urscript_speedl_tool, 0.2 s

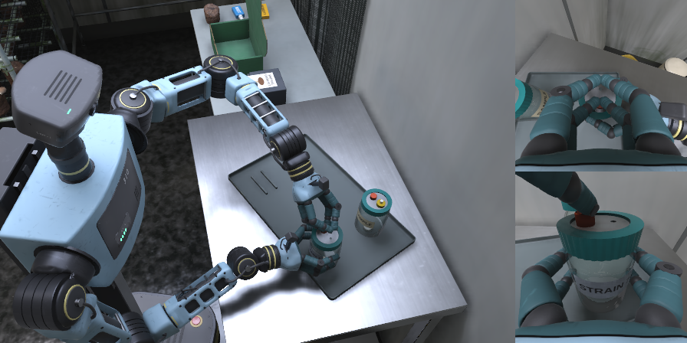R 159 1054 599, 94 18 30, 30 0 -95, 71, tips 19 -44 131, 19 43 131, -19 43 131, -19 -44 131. L 155 961 602, 43 66 -62, -83 0 -56, 0, tips 19 6 131, 19 -7 131, -19 -8 131, -19 5 131. Base. Camera 1118, -1 78 63, 100 1 0

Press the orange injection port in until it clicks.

speedl(in_tool([0.000, 0.000, 0.000, 0.00, 0.00, 0.00]), a=5) # right
rq_move(128) # right
set_thumb([0.000, 0.000, 0.000]) # right
set_index([0.000, 0.000, 0.000]) # right
set_middle([0.000, 0.000, 0.000]) # right
set_ring([0.000, 0.000, 0.000]) # right
speedl(in_tool([0.043, -0.007, -0.048, 0.00, 0.00, 0.00]), a=5) # left
rq_move(255) # left
set_thumb([0.000, 0.005, 0.000]) # left
set_index([0.000, 0.000, 0.000]) # left
set_middle([0.000, 0.000, 0.000]) # left
set_ring([0.000, 0.000, 0.000]) # left
set_base([0.000, 0.000, 0.00])
